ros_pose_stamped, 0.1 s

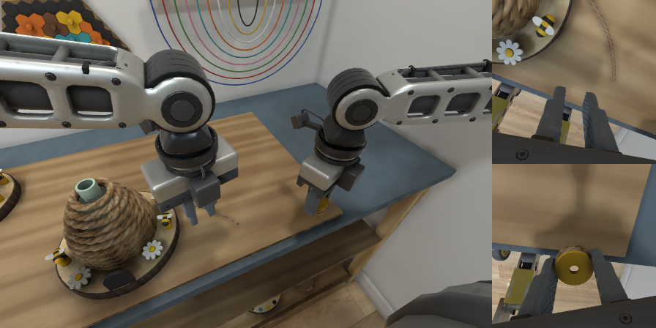R 302 -267 72, 1 1 -100, 34 -94 0, 36. L 341 -57 111, 6 1 -100, 17 -98 0, 20. Base. Head -24 43. Camera 116 -34 417, 67 -30 -68, -41 -91 0
right_pose: {position: {x: 0.3018, y: -0.2672, z: 0.0722}, orientation: {x: -0.985, y: -0.172, z: -0.004, w: 0.003}}
right_gripper: {position: 0.0363}
left_pose: {position: {x: 0.3410, y: -0.0575, z: 0.1114}, orientation: {x: -0.996, y: -0.087, z: -0.029, w: 0.004}}
left_gripper: {position: 0.0201}
base: {forward: 0.0000, left: 0.0000, turn_left: 0.000}
head: {pan: -0.427, tilt: 0.751}

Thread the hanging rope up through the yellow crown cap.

right_pose: {position: {x: 0.2890, y: -0.3195, z: 0.0712}, orientation: {x: -0.985, y: -0.172, z: -0.002, w: 0.000}}
right_gripper: {position: 0.0283}
left_pose: {position: {x: 0.3666, y: -0.0940, z: 0.0884}, orientation: {x: -0.970, y: -0.242, z: -0.009, w: 0.000}}
base: {forward: 0.0000, left: 0.0001, turn_left: 0.000}
head: {pan: -0.425, tilt: 0.751}
